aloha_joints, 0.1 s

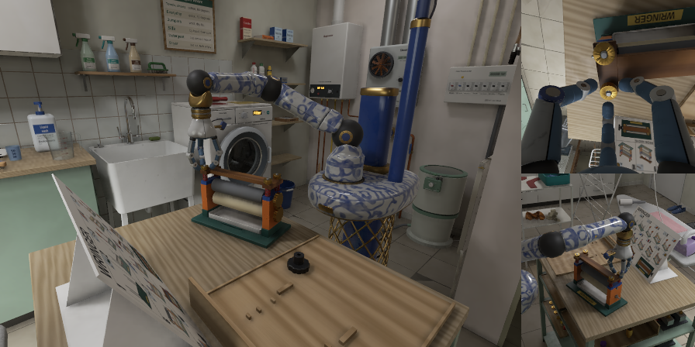R joints 66 61 83 78 -60 90 -58, 536 -232 197, -1 -1 -100, 38 92 -1, 35, tips 0 -25 146, 22 12 146, -22 13 147. Torso joints 568. Base. Camera 1005 517 444, -66 -69 -30, -72 69 1
[1.151, 1.058, 1.449, 1.357, -1.051, 1.578, -1.006, 0.24, 0.000, -0.025, 0.146, 0.022, 0.012, 0.146, -0.022, 0.013, 0.147, 0.568, 0.000, 0.000, 0.000]

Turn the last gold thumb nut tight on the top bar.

[1.163, 1.105, 1.515, 1.371, -1.111, 1.615, -1.485, 0.24, 0.000, -0.025, 0.146, 0.022, 0.012, 0.146, -0.022, 0.012, 0.147, 0.568, 0.000, 0.000, 0.000]
